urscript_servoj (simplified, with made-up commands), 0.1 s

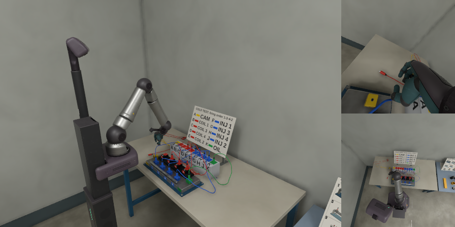R joints -12 45 -5 109 -101 -45 47, 457 192 137, -8 10 -99, 25 96 8, 13, tips 17 27 106, 18 67 108, 6 43 74, -10 40 66, -21 39 60. Torso joints 806. Base. Camera -355 -1091 903, 57 76 -32, 79 -61 -4
servoj([-0.2135, 0.7926, -0.0895, 1.8992, -1.7678, -0.7801, 0.8232])
rq_move(221)
set_thumb([0.017, 0.027, 0.106])
set_index([0.018, 0.067, 0.108])
set_middle([0.006, 0.043, 0.074])
set_ring([-0.010, 0.040, 0.066])
set_little([-0.021, 0.039, 0.060])
set_torso([0.806])
set_base([0.000, 0.000, 0.0000])

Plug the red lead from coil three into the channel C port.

servoj([-0.2720, 0.9623, -0.1028, 1.6872, -1.8944, -0.8863, 1.0827])
set_index([0.017, 0.066, 0.108])
set_little([-0.021, 0.039, 0.059])
